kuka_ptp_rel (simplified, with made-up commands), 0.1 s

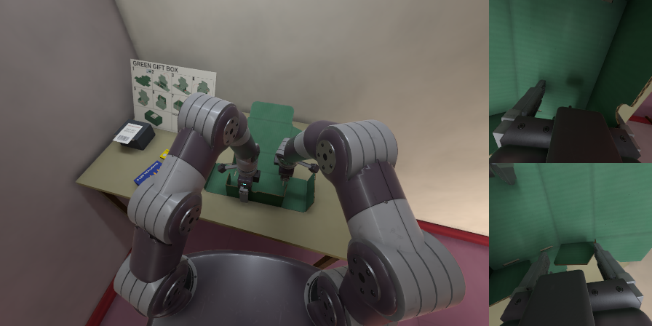R joints -17 8 51 87 -50 18 -19, 494 -111 70, 42 -12 -90, 89 -11 43, 87. L joints -23 37 13 104 1 26 -74, 417 37 15, 0 0 -100, -99 11 0, 94. Torso joints 643. Base. Head 6 53. Camera 13 7 711, 60 6 -80, 10 -100 0

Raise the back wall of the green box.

R: PTP_REL {A1 0.98, A2 3.28, A3 -6.68, A4 2.10, A5 11.33, A6 3.46, A7 -11.83}
R: GRIP(86.2)
L: GRIP(94.0)
